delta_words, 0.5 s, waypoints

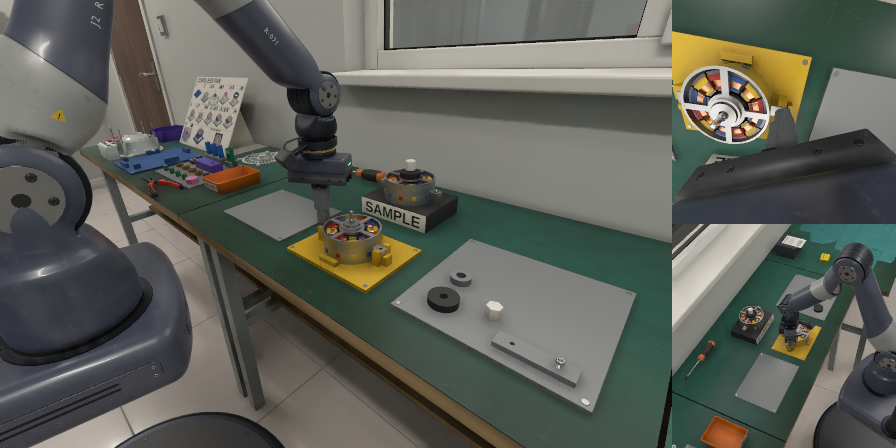R -40 288 605, 0 100 0, -95 0 33, 0. Base. Camera 343, -2 45 89, 100 6 0

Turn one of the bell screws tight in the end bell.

R right 2 near 7 ccw 65 open 1
